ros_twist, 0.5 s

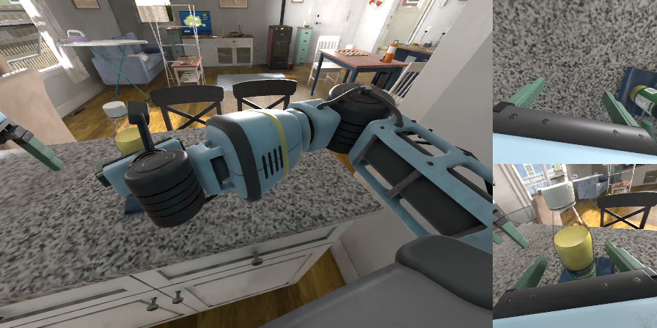R 539 103 1032, 86 39 -31, 41 -91 1, 110. L 559 319 1029, 10 0 -99, -1 -100 0, 110. Camera 212 -26 1253, 69 -23 -69, -32 -95 0

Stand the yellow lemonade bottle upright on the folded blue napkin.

right_twist: {linear: {x: -0.063, y: -0.103, z: -0.002}, angular: {x: -0.09, y: 0.15, z: 0.17}}
right_gripper: {position: 0.110}
left_twist: {linear: {x: 0.000, y: 0.000, z: 0.000}, angular: {x: 0.00, y: 0.00, z: 0.00}}
left_gripper: {position: 0.110}
